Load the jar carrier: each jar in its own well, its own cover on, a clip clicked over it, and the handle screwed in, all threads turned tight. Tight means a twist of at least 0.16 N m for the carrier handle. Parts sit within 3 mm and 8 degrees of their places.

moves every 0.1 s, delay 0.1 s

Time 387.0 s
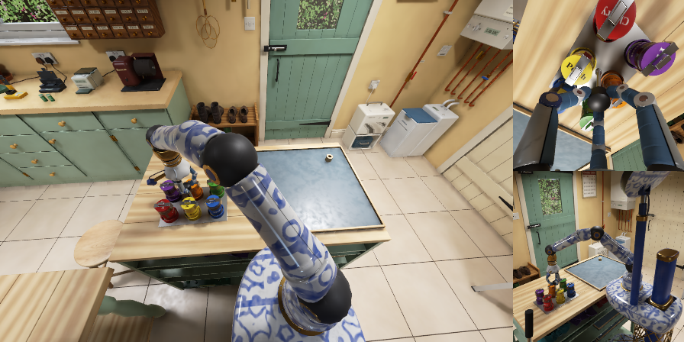C550 R433648354500600500485500599027t500479646i519511646m481511646e492558305 E496550

R500499500501553501500
R501499500501553501500
R501499500501553500500
R501499500500553500500
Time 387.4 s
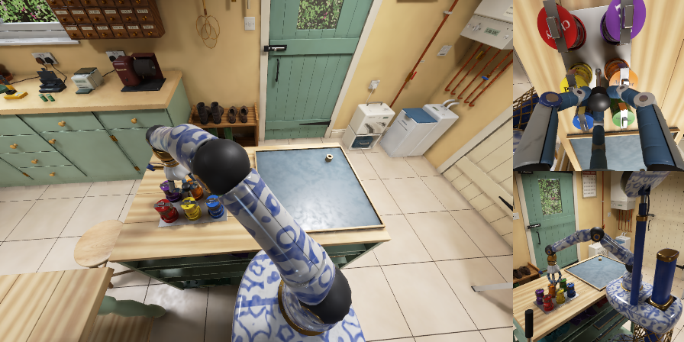C550 R433648354500600500559500580027t500479646i519511646m481511646e489558301 E496550

R501499500500553500500
R501499500501554500500
R501499499501554500500
R501499499501553500500
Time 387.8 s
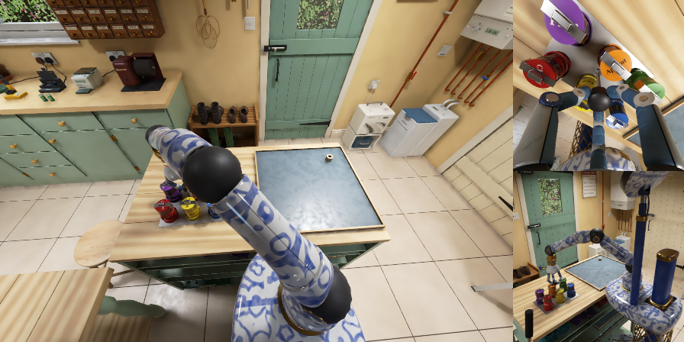C550 R433649354500600500599500515027t500479646i519511646m481511646e485559298 E496550

R501499500500553500500
R501499499500550500500
R501499499501531500500
R501499499501512500500
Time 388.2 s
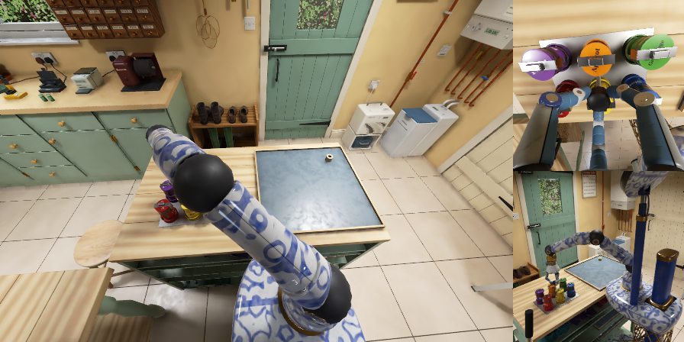C550 R433649354500600500584500445027t500479646i519511646m481511646e482560294 E496550

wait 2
Rt500516492i479489488m518487489
Rt500506498i493496497m507495497
Rt500499500i501500500m500501500
Rt500499500i501501500m499501500
Rt500499500i501501500m499501500
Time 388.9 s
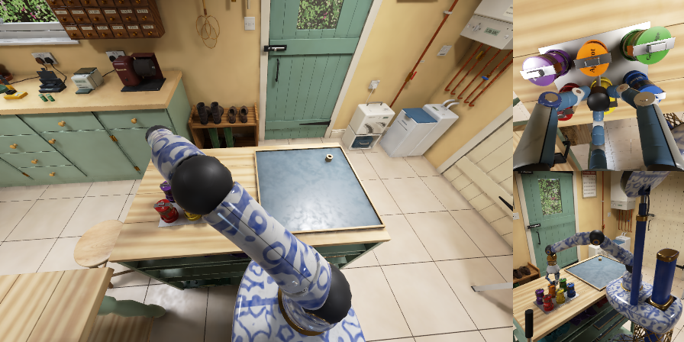C550 R433648354500600501581500441031t500477647i521511647m480511646e482560293 E496550

Rt500499500i501501500m498501500
Rt500495500i504503500m495503500
Rt500492499i505503500m494504500
Rt500494499m496503500
Rt500498500i503502500
